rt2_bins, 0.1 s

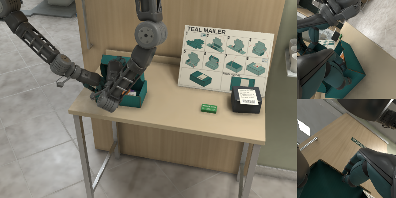R 80 -116 984, 96 15 -23, 22 4 97, 0, tips 15 39 124, 20 54 125, 4 56 124, -13 53 122. L 24 -25 848, 43 -6 -90, -15 98 -14, 4, tips 15 -36 124, 23 -54 125, 4 -56 125, -12 -58 121. Base. Camera -1163 -775 1807, 75 31 -59, 38 -93 -1

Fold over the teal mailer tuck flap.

0 130 128 126 128 124 128 255 128 128 128 128 128 128 128 128 128 128 128 128 128 128 128 128 128 128 255 128 128 128 128 128 128 128 128 128 128 128 128 128 128 128
